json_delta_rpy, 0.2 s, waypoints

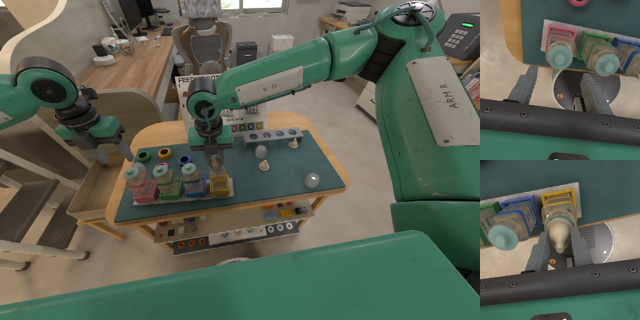R 462 15 891, 1 0 -100, -5 -100 0, 28. L 476 286 937, 0 0 -100, -5 -100 0, 60. Base. Camera 131 -11 1278, 64 -10 -76, -15 -99 0

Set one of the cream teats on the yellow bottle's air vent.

{"right": {"position": {"x": -0.2, "y": -0.1, "z": -9.5}, "grip": 0.24}, "left": {"position": {"x": -0.1, "y": -0.1, "z": 0.1}, "rotation": {"roll": 0.1, "pitch": 0.0, "yaw": 0.0}}}
